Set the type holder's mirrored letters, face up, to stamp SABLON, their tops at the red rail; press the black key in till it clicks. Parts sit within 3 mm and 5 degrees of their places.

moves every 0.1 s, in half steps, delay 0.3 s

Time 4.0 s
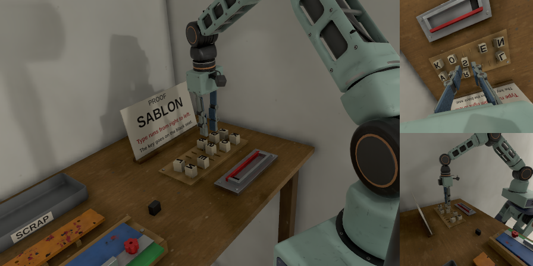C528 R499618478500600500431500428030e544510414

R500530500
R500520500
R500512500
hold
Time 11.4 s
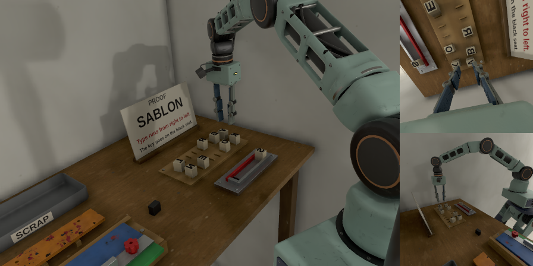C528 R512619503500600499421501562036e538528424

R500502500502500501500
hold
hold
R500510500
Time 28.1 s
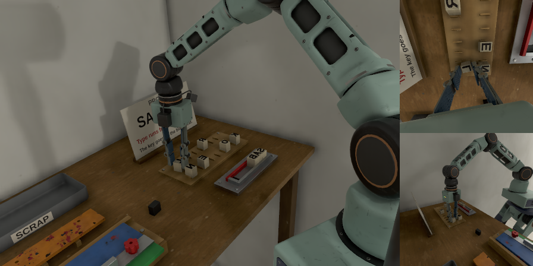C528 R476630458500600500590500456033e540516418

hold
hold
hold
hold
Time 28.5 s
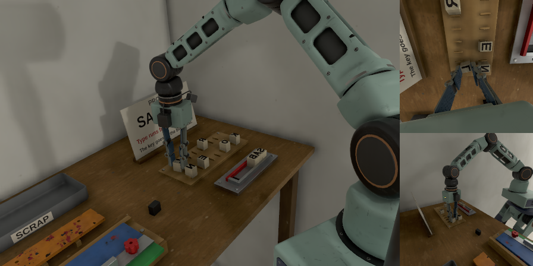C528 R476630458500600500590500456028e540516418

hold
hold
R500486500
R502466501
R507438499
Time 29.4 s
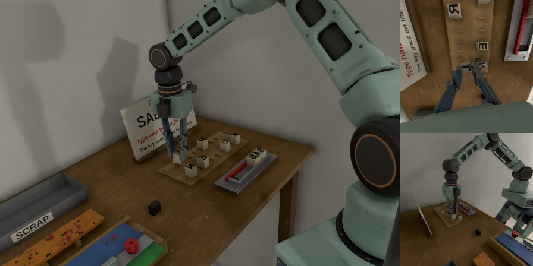C528 R478618457499600500590501456027e544509414

R603498484498514499500
R603500484498514499500
R602500486498514499500
R602502486498514499500
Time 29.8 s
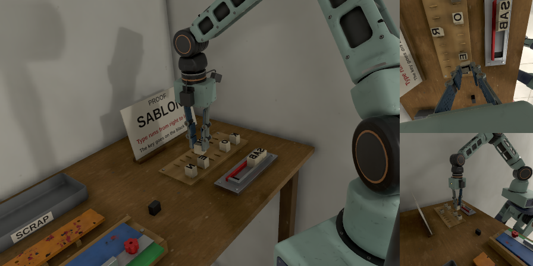C528 R498615455499600501585501448027e557499408

R595506487499512497500
R570524489501508498500
R540542495500504500500
R519542498
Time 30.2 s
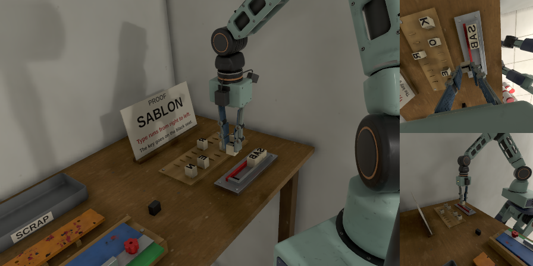C528 R520616452499600500579501439027e568492401

R504530500
R498514499501500498500
hold
hold
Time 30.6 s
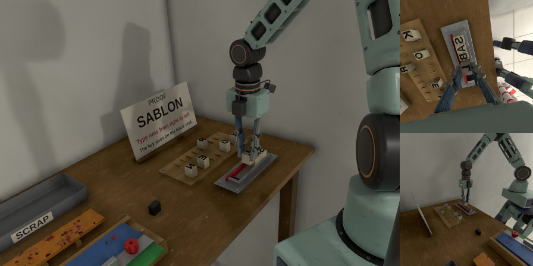C528 R526624451499600500578501438027e570494403

hold
R503504504
R504508506
R503510504
R502512501
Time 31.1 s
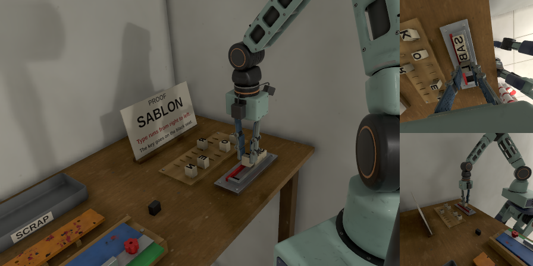C528 R526624451500600500578500438027e569495404

R502514501
R501514503
R501512503
R499508502
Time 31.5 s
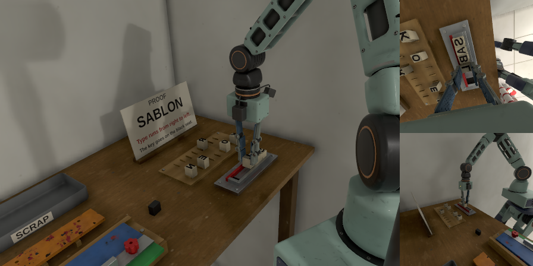C528 R526627452500600500578500438027e569496406

R500504500
hold
hold
hold
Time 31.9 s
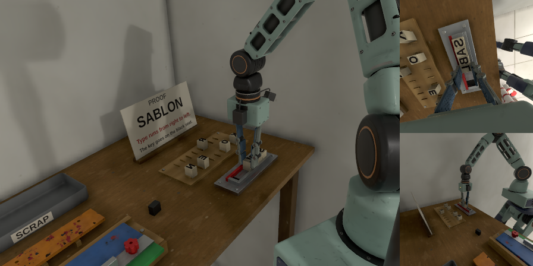C528 R526629452500600500578500438027e569497407

R500500500500502500510
R500500500500502500509
hold
hold
R500498500
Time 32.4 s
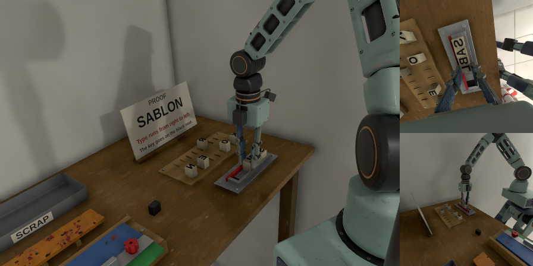C528 R527629452500600500578500437034e569497407

R500484500
R499466502
R493442514
R485432533
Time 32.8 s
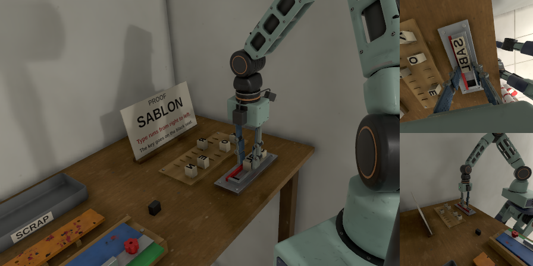C528 R527628452500600500578500437036e569496406

R470454563
R456486588500498500500
R451502599
R453506595
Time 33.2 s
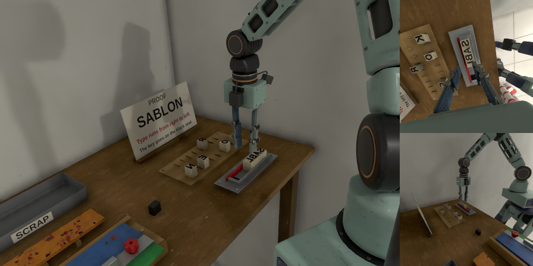C528 R523616459500600501578501437036e569495404

R462518577
R472532555
R486534529
R496526509
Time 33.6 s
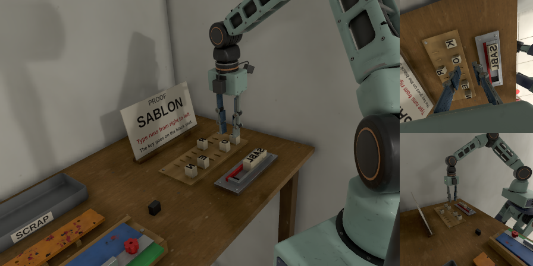C528 R513617479500600500578500438036e562509417

R500514500
R500506500500498500500
hold
R500500500500500500500
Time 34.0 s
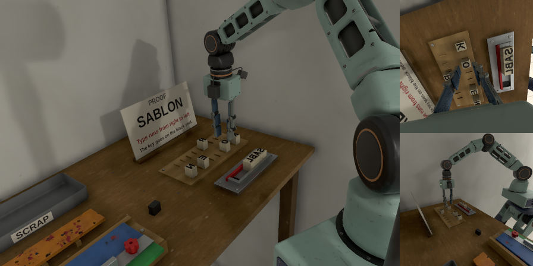C528 R511623483500600500578500438036e560514421

R500500500
R500510500
R498522499
R498530499
R500528500
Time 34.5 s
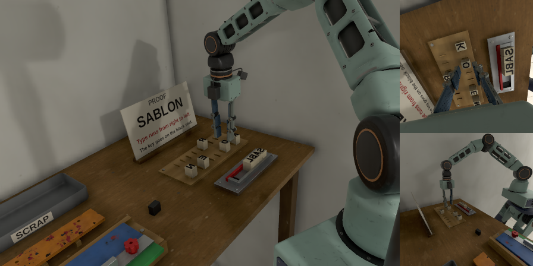C528 R511623483500600500579500438036e560514421

R500520500
R500512500
R500506500
hold
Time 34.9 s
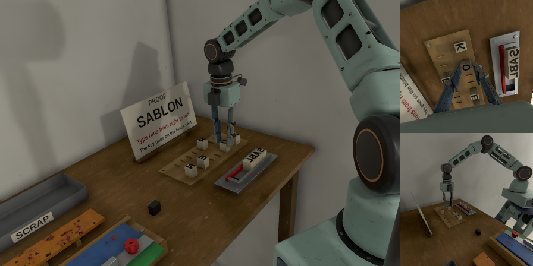C528 R511629483500600500579500438036e559517423

hold
R500500500500500500464
hold
hold
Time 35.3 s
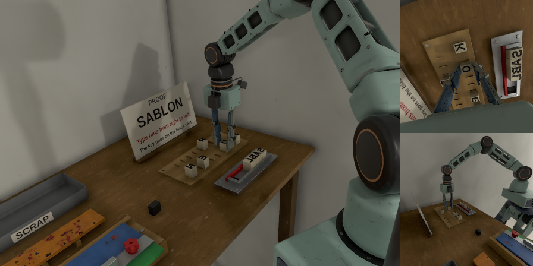C528 R511630483500600500579500438036e559517423

hold
hold
hold
hold
